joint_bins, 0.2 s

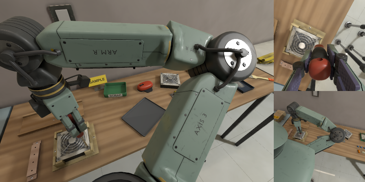R joints 63 115 -55 133 -48 95 143, 485 77 206, 0 0 -100, -89 -46 0, 31. Torso joints 606. Base. Head -20 44. Camera 233 -28 539, 68 -25 -69, -34 -94 0

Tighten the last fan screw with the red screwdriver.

116 113 132 126 121 143 74 46 128 128 128 128 128 128
